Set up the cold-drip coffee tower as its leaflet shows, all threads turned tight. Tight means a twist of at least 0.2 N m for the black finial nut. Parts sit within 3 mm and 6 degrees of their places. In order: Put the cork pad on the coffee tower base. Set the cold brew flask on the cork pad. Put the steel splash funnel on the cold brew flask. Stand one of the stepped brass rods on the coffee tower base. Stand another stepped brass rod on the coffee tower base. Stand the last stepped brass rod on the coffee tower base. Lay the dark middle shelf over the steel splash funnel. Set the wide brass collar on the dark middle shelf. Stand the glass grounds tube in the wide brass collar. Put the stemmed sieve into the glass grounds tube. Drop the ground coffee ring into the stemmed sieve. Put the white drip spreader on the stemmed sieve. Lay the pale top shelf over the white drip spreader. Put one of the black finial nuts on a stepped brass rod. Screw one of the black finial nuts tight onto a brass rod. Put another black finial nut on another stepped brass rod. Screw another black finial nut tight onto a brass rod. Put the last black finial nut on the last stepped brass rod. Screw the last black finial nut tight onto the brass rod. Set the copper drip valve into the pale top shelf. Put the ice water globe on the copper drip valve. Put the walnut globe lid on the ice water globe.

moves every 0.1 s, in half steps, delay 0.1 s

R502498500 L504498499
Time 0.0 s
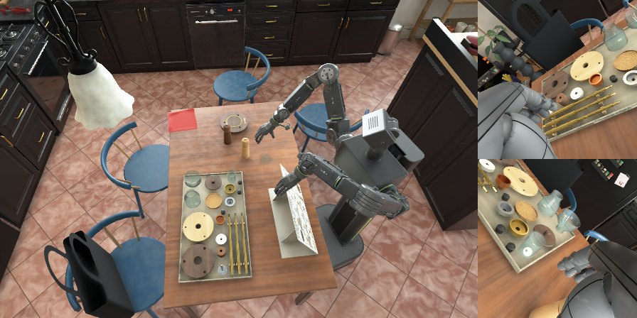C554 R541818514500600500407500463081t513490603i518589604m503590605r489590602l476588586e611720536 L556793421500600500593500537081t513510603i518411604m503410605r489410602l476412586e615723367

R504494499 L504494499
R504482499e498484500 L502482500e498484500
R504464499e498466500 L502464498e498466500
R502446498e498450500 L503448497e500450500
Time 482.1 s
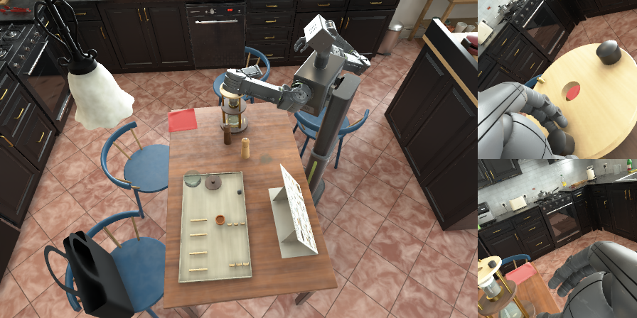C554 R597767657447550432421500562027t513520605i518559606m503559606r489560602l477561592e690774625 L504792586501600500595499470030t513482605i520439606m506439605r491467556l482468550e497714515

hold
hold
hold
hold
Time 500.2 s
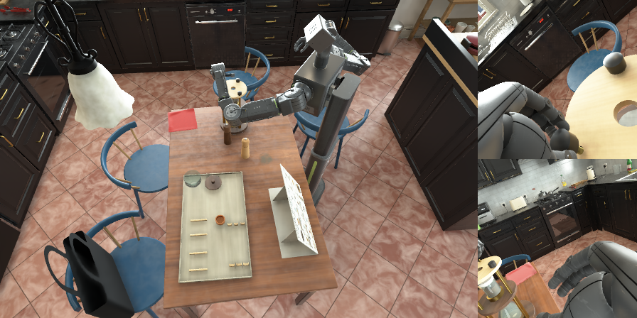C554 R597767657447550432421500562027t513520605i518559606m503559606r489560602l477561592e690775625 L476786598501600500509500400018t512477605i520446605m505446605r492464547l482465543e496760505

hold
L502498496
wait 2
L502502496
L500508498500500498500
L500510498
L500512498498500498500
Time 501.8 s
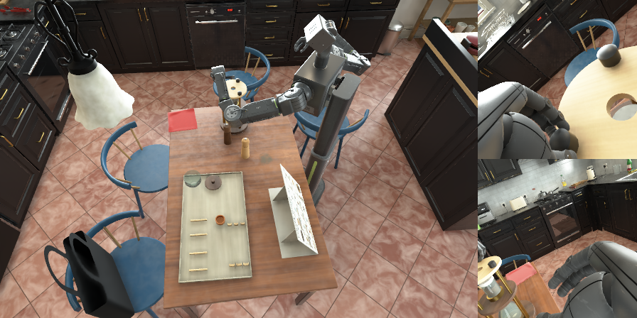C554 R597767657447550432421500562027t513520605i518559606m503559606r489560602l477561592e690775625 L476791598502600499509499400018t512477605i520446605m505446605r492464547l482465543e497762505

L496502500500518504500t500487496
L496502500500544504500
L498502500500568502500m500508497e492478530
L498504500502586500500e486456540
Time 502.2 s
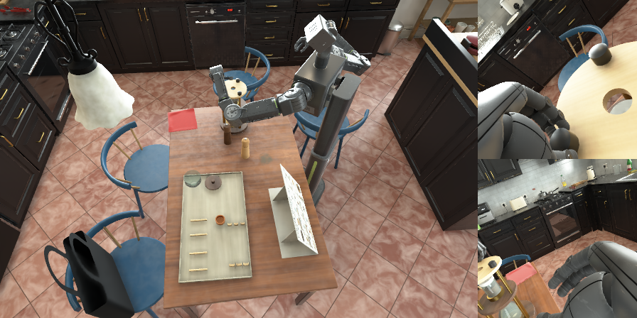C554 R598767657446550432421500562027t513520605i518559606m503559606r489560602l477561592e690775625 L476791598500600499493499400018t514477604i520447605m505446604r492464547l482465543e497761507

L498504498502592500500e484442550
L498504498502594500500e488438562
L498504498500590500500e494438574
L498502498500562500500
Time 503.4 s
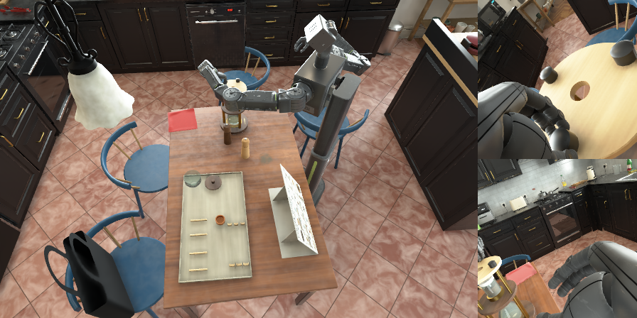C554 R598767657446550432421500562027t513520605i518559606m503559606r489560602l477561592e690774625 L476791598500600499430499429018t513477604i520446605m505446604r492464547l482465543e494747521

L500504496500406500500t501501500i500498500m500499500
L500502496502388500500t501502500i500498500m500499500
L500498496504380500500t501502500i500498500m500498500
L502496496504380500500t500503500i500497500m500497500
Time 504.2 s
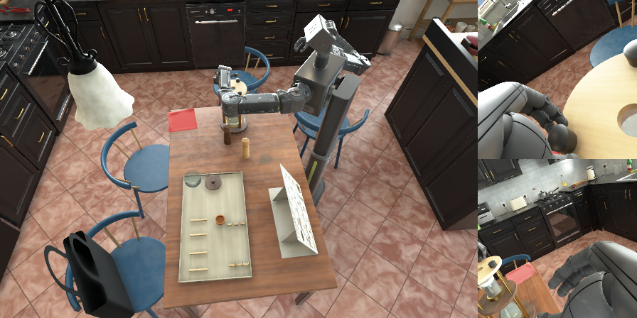C554 R597767657447550432421500562027t513520605i518559606m503559606r489560602l477561592e690774625 L476792598501600498548498412028t513481604i521441605m505442605r492464547l482465543e493739503

L500498500502378502500i499499500m500498500r500502505l500502504e498468570
L500498500500378502500t499501500r500501504l500501503e505438594
L500498498500378502500r500500503l500500502e515418610
L500496498498380502500r500500502l500500501e529406624
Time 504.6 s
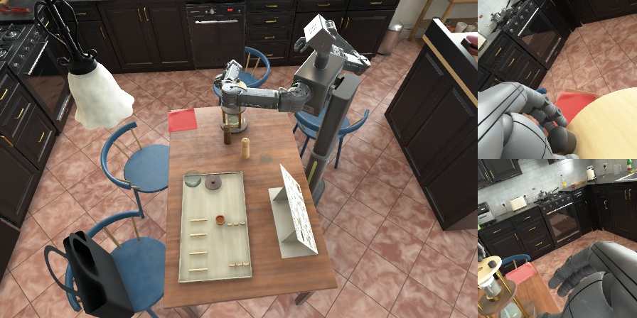C554 R597767657447550432421500562027t513520605i518559606m503559606r489560602l477561592e690774625 L476792598502600500594498466029t513482604i520440605m505440605r492466551l482467546e493734513

L500496496498386502500l500500501e545402630
L500494496498418502500r500500502l500500501
L500492496498456502500l500500501e526460554
Lr500500502l501500501e510488520
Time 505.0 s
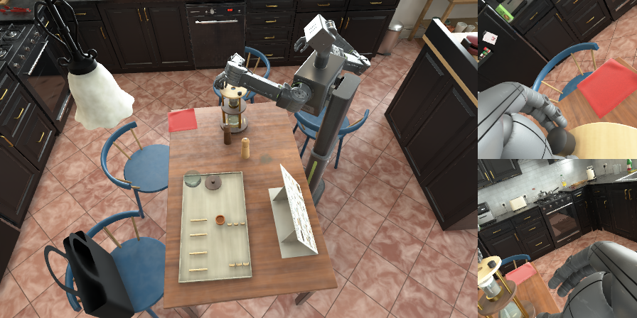C554 R598767658447550432421500562027t513520605i518559606m503559606r489560602l477561592e690774625 L476792599501600501597499525030t513482604i520440605m505439605r492466553l482467547e499719532

Ll501500501
Lr500500502l500500501
Lt500497500i500502500m500502500l500500502
L500500496t500495500i500504500m500504500e502496502
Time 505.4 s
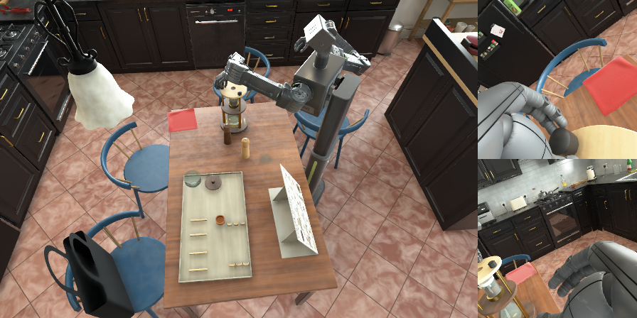C554 R597767657447550432421500562027t513520605i518559606m503559606r489560602l477561592e690775625 L475791598501600500596499528030t513482604i520440605m505439605r492466555l482467549e500717534

L500500494500502500500e504488502
L498498492500508500500t500496500i500504500m500504500e506482502
L500498492500518500500t500496499i500501500m500501500e504482492
L498498494500552500500t501483495i499506498m500505498r500500498l500500498
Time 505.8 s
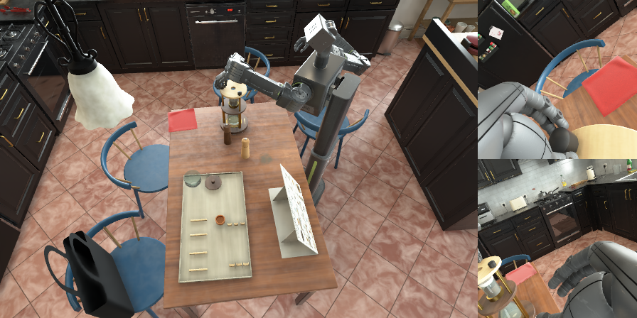C554 R598767657446550432421500562027t513520605i518559606m503559606r489560602l477561592e690774625 L475791598501600500597499525022t513479605i520444605m505444605r492466556l482467550e501715535

L500500496500586500500t503472489i498512496m500510495
L500500494500612500500t503471487i498513495m500512494r500500497l501500498e475510406
L500498494502622500500t502471488i499513496m499513495l501499498e471534390
L498498494502624500500t501473488r500500498
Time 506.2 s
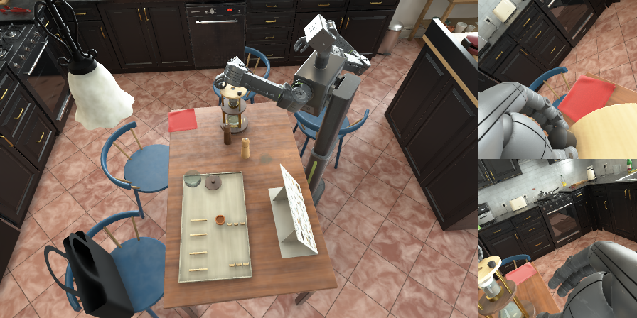C554 R598767657447550432421500562027t513520605i518559606m503559606r489560602l477561592e690775625 L476792598501600499597499475017t515475604i519446604m505445604r492466553l482467548e499714526

L498498496502624500500t500474489i499512496m499512496r500500498l500500498
L498498496502620500500t499478491i498510497m500510497r500500498l500500498
L498498496502614500500t497483494i499507498m501507498r500500498
L498498496504610500500t496487496i499505499m501505499r500500498l500500498e492538470
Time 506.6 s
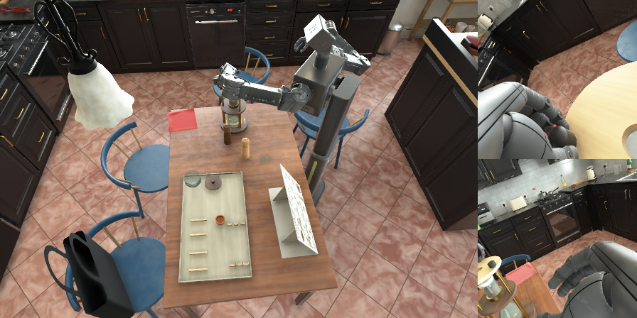C554 R597767657446550432421500562027t513520605i518559606m503559606r489560602l477561592e690775625 L476792598501600498556498417016t516474604i520446605m504445604r492466551l482466546e495719510

L498498496504606500500t496490497i500504499m501504499r500500498
L496498498504608500500t496492498i499503499m500503499r500500498l500499498
L496498498502614500500t497494498m500503499r500499498
L498498498502620498500t497493498e494570550
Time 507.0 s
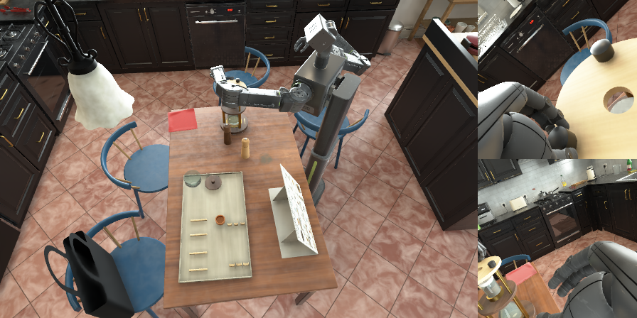C554 R598767657446550432421500562027t513520605i518559606m503559606r489560602l477561592e690774625 L475792597499600498495498400018t514476604i520445605m505444605r492466549l482466544e494728506

L500498498502624498500t497491497i500504499m500505498
L500498498504610496500t497487495i499507498m500507497r499499499
L502498498504572496500t498484495i499508498m500508497
L502498498502534498500t498483494i499509497m500509496
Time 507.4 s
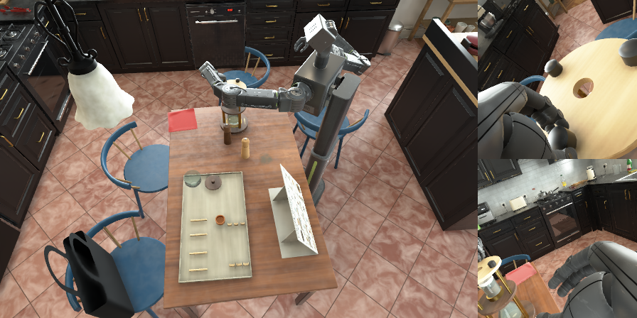C554 R597767657447550432421500562027t513520605i518559606m503559606r489560602l477561592e690774625 L475792598499600499433499426018t514475604i520445605m505444605r492465547l482465543e493738517

Lt499483494m500510496r500499500
hold
hold
hold
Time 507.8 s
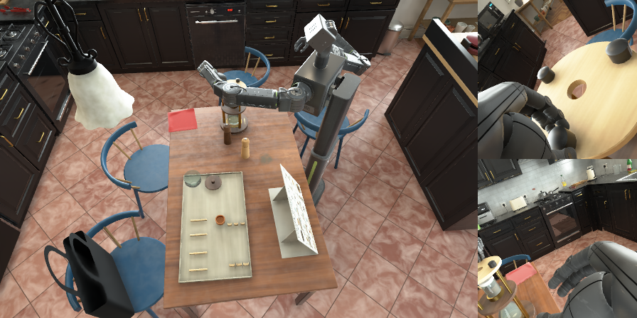C554 R598767657446550432421500562027t513520605i518559606m503559606r489560602l477561592e690774625 L475792598500600500427500432017t513475604i521446605m506444605r491464547l482465543e494740521

L500498498500484500500t499489497i499505499m499506498
Re502500502 L500498496500464500500t500498500i500501500m500501500e496486468
L498498496500432500500t500501500i500499500m500499500
L498498494500406500500t501501500i500498500m500499500
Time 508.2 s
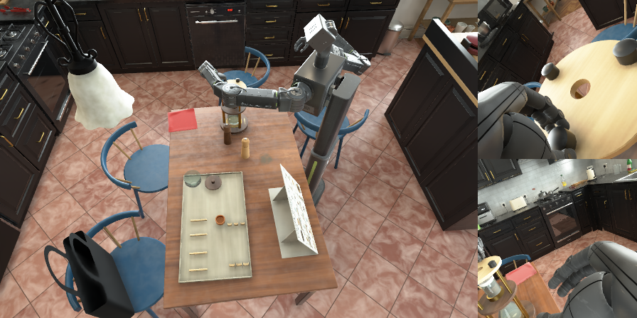C554 R597767657447550432421500562027t513520605i518559606m503559606r489560602l477561592e690774625 L475792598499600499436499423019t513476604i521445605m505443605r491464547l482465543e493739519

L500498496500388500500t501502500i500498500m500499500e504448426
L500498496502384500500t500503500i500498500m500498500
L502498498504386500500
L504498498504392500500m500499500
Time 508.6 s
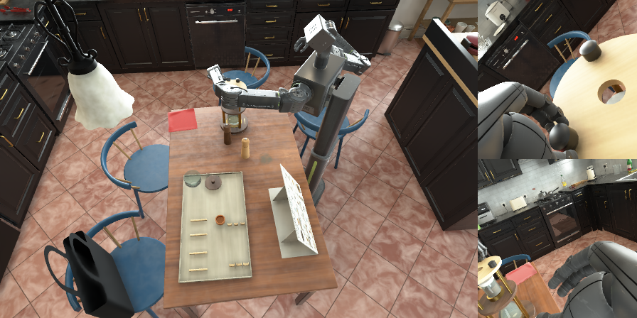C554 R597767657447550432421500562027t513520605i518559606m503559606r489560602l477561592e690774625 L475792597499600498496498400024t513478604i521441605m506441605r491464547l482465543e493731507

L506498498502392500500e508452512
L504498498502386500500
L500496498502380502500
L498496500502378504500
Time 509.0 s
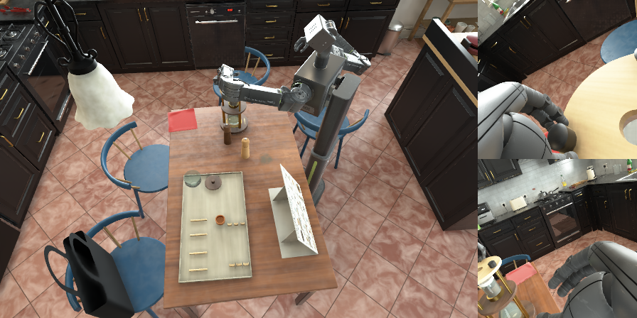C554 R598767657447550432421500562027t513520605i518559606m503559606r489560602l477561592e690774625 L476792597501600498558498419026t513479604i521441605m506440605r491464547l482465543e495721508

L498496500502378504500t500501500i499500500r500501501l500500501e504494576
L500498500500378502500t500502500i499499500r500502503l500500502e513484596
L502498498498380502500l500501503e527464612
L502498498498380500500l500500502e543450628
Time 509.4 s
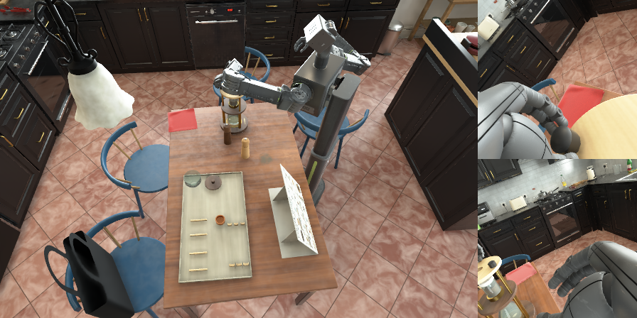C554 R597767657447550432421500562027t513520605i518559606m503559606r489560602l477561592e690774625 L475792597501600500597499478027t513480604i520441605m506440605r492466549l482465544e496719519

L502496498498408502500m500499500r500500502l500500501e543454604
L502494498498446502500l500500501
L502496496r500500502
Ll500500501
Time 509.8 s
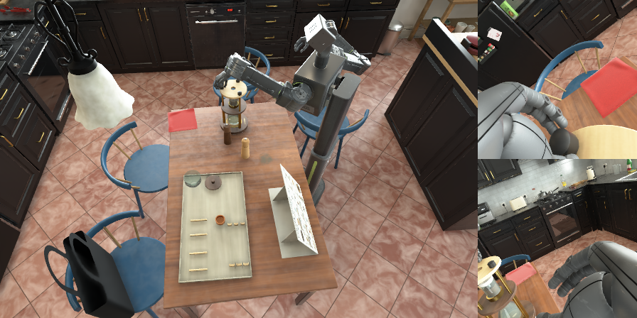C554 R598767658446550432421500562027t513520605i518559606m503559606r489560602l477561592e690774625 L475791598501600500596499526029t513481604i520440605m506440605r492466551l481466546e502712535

Lt500501500i500499500r500500502l500500501
Lt499500500i500500501m500501500r500500503l501501504
L502500498t499501500i500504500m500505500r500500503
hold
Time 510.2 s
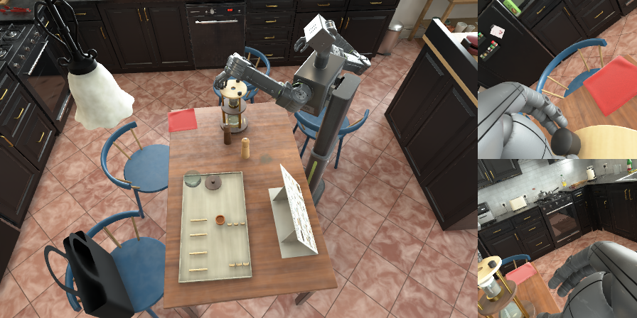C554 R597767657447550432421500562027t513520605i518559606m503559606r489560602l477561592e690774625 L475791597501600500596499527029t513482604i520440606m506440605r492466554l482466549e503712536

L500500496500506500500i500505500m500505500
L500500496500512500500t501492499i499503499m500502499l500500499
L500498496500540500500t500500501i499500500m499500500l500501500
L500498496500576500500t500496500i500501500m500501500
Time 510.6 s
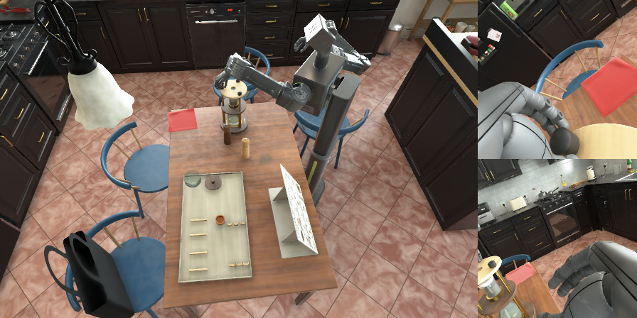C554 R597767657447550432421500562027t513520605i518559606m503559606r489560602l477561592e690774625 L475792598501600499597499523023t513480604i520445605m506445605r492466556l482467550e502712536

L502500496502606500500t501487497i500506499m500506498r500500499l500500499e465528398
L502500496502620500500t503471489i499514495m500514494r500500497l501500498
L500498494502624500500t504466484i498518493m499516492e469552382
L500498494502626500500t502472488i497516494m499513494l501500498
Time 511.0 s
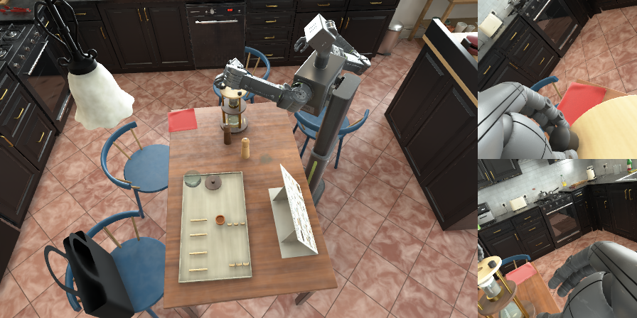C554 R597767657447550432421500562027t513520605i518559606m503559606r489560602l477561592e690774625 L475792598501600499593499463017t514477604i520446605m506448604r492466554l482467549e498714522

L500498496502622500500t501475490i497515495m499512495r500500498l501500498
L500496496502616500500t501480493i497513496m499510496r500500498
L500496498504610500500t500486496i499510497m500507498r500500498l500500498e492544462
L498498498504610500500t499491498i499508498m500505499r500500498l500500498
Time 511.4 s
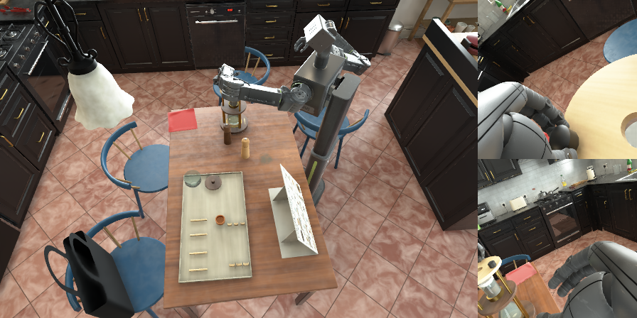C554 R597767657446550432421500562027t513520605i518559606m503559606r489560602l477561592e690774625 L475792597500600497545498411017t514476604i520446605m505448604r492466552l483467547e495720508

L498498496504612500500t499495499i499506499m500503499r500500498
L498498494502618500500t499497499i499505499m500502499r500500498l500499498
L500498496502622498500t498498499i499504499m500501499r500499499l500499499
L500500498502626496500t498499500i499504499m500501500l500499500e499552582
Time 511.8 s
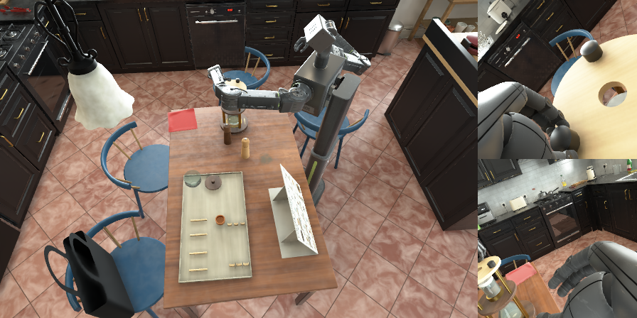C554 R597767657446550432421500562027t513520605i518559606m503559606r489560602l477561592e690774625 L475792597498600498480497402019t514478604i520445606m505448605r492466549l482467544e493732506

L502498498504614496500i499506499r500499501l500500501
L502498498504576498500t500494499i499508498m500503499
L502498496502538498500t500492498r500499499l500499500
Lt500494498i499506498m500501499l500499499
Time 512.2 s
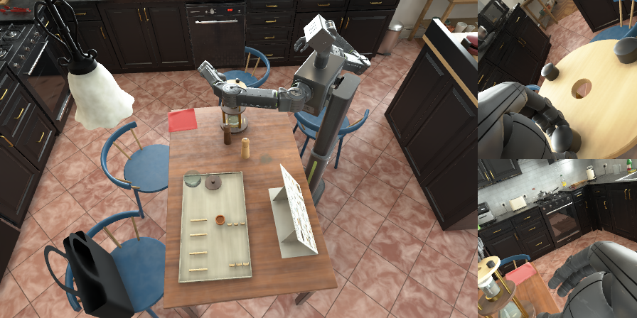C554 R597767658447550432421500562027t513520605i518559606m503559606r489560602l477561592e690774625 L475792598499600500428500430019t512478604i520445606m505448605r492465550l482466545e494739519

Lt500498500i499504499m500499501
Lr500500501l500500501
L502498496500494500500t501499500i500503499m500501500r500500501l500500501
L502498496500480502500t500499500i500501500
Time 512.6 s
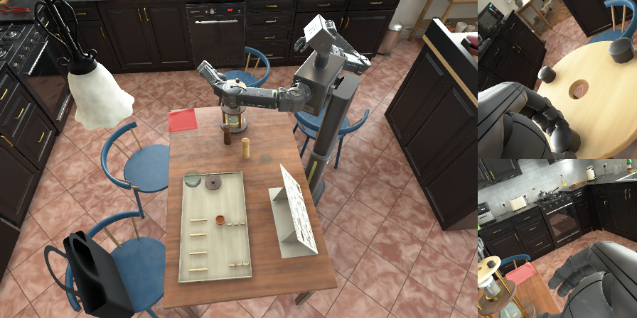C554 R597767657447550432421500562027t513520605i518559606m503559606r489560602l477561592e690774625 L475792598500600500427500432020t512478604i520445606m505447605r492465549l482466545e494740521

L502500496500460502500t500500499i500499500m500500499r500500499l500500499
Re500498502 L500500496500428502500t500501499m500499499e496476438
L500500494500402500500t500502500i500498500m500498500
L500498494502388500500t500503500i500498500m500498500
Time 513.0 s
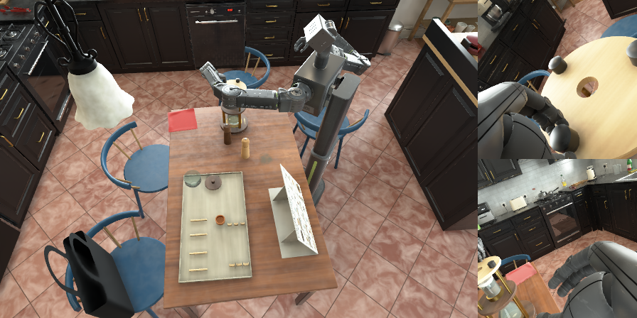C554 R597767657447550432421500562027t513520605i518559606m503559606r489560602l477561592e690774625 L475792598499600499449498414022t512478604i520443606m505446605r492465549l482466544e493738515

L502498496504384500500t500503501i500496500m500497500e508430450
L502496498504388500500t500502500i500497499m500497499
L504498498504392498500m500498499e512424498
L506498498502392498500t501500500m500497500r500501502l501501502e506464506
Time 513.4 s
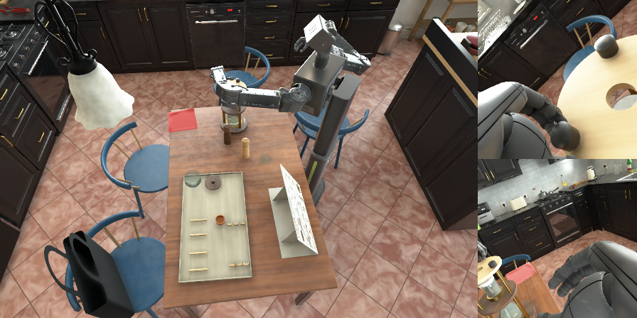C554 R597767657447550432421500562027t513520605i518559606m503559606r489560602l477561592e690774625 L475792597499600498515498401028t512481604i520439606m505442605r492465549l482466544e494727506

L504498500502388500500r500502503l501502503
L500496500502382502500t501500500i500501500m500498501r500501505l500501505
L498494500502380504500
L500496500502380504500e504490578
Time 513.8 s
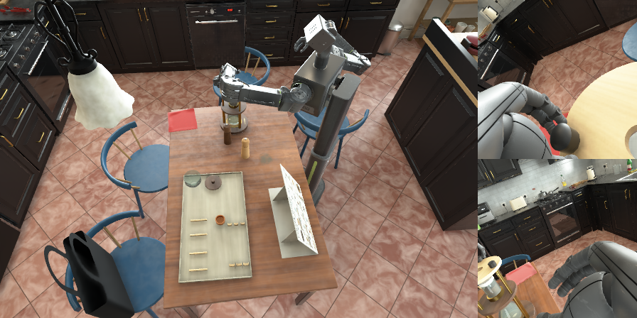C554 R597767657447550432421500562027t513520605i518559606m503559606r489560602l477561592e690774625 L475792597502600499573498432030t512482604i520439605m505440605r492466552l482467548e495722509

L502496500500380504500r500500502e513480596
L502498500498382502500l501500501e527460614
L502498500498386502500e541446624
L502498498498416502500e539454596
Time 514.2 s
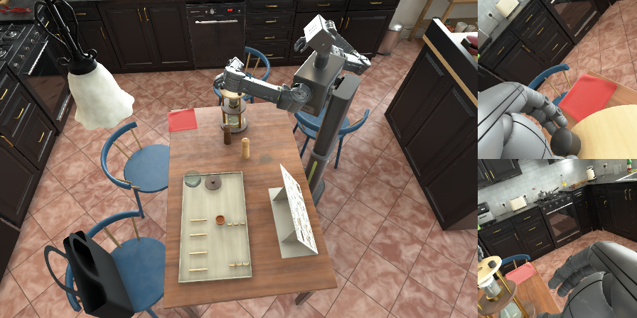C554 R597767657447550432421500562027t513520605i518559606m503559606r489560602l477561592e690774625 L475792597502600500600498496030t512482604i520439605m505439605r492466555l482467550e497719523

hold
hold
hold
L500498496
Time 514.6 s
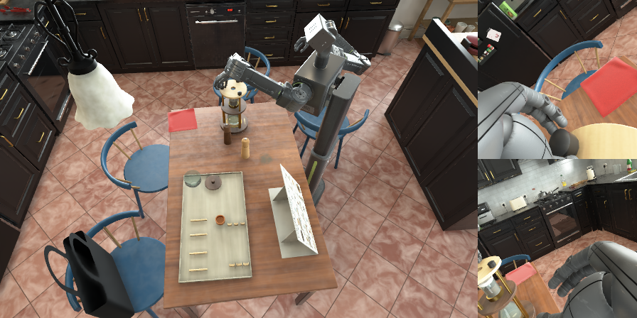C554 R598767657446550432421500562027t513520605i518559606m503559606r489560602l477561592e690774625 L475792598501600500597499524030t512482604i520439605m505439605r492466555l483467550e502713535

Lt500501500i500502500m500502500
Li500505500m500505500
Lm500505500e506490506
L502498496500506500500i500502500m500502500
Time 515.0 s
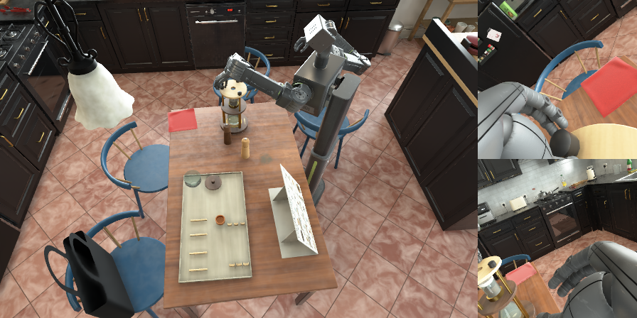C554 R597767657447550432421500562027t513520605i518559606m503559606r489560602l477561592e690774625 L475792598501600500597499524028t513483604i520442605m505442605r492466555l483467550e502713535

L502498496500516500500t501489498i499503499m500504498l500500499
L502500494500548500500t500499500i500501500m500502500l500501500
L502500496500582500500t500499500i500502500m500501500e478506428
L500500496500608500500t501487497i499506498m500505498r500500499l500500499e463538392
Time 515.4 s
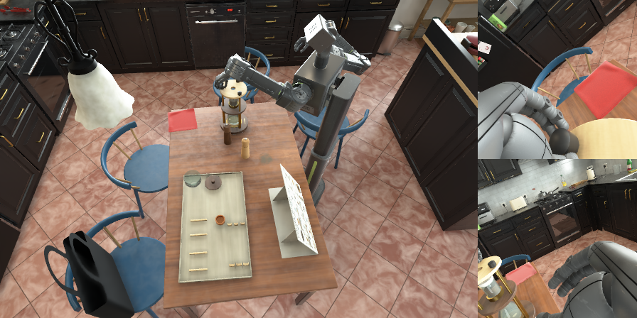C554 R598767657446550432421500562027t513520605i518559606m503559606r489560602l477561592e690774625 L475792598501600499600499508022t513480604i520445605m505446605r492466555l482467550e502712534

L500498496502620500500t503470489i498514495m499514494r500500498l500500498
L498498494502624500500t504462482i497519492m499518491
L500498494502624500500t503465483i498518493m499516492r500500497l501500498e485534410
L500498496502620500500t501468485m499516493l501500498e490536428
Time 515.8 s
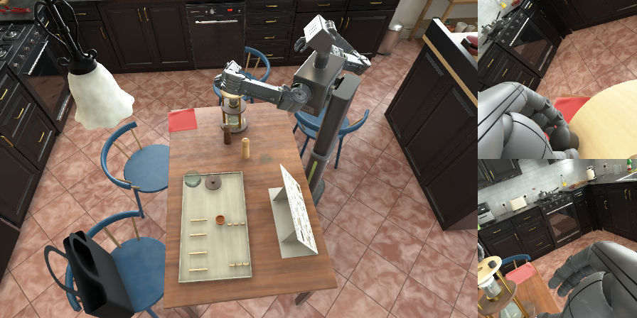C554 R597767657447550432421500562027t513520605i518559606m503559606r489560602l477561592e690774625 L475792597501600498581498441017t515477604i519446604m505448604r492466553l482468548e496717516

L500498496502616500500t499473488i499515495m499514494r500500498
L498496496504612500500t498479493i498512497m501510496r500500498l500500498
L498496496504608500500t498485496i497509498m503506498r499500498l500500498
L498496496504610500500t497492498i498507498m502503498r499500498
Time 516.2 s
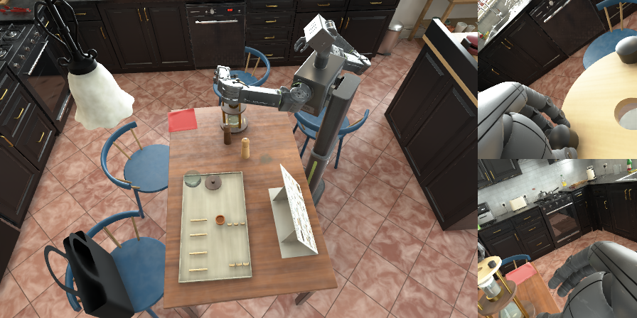C554 R597767657446550432421500562027t513520605i518559606m503559606r489560602l477561592e690774625 L475792597500600498525498403016t514475603i521445605m504449605r492467551l483467546e495723506

L500498496502614498500t497496499i498506499m501503499r500500498l500499498e492572526
L500498496502620498500t497498499i498505499m501502499r500499498
L500498498502624498500t497499499i498504499m501501499r500499499
L502498498504606498500t498500500i498504499r500498500l500499501
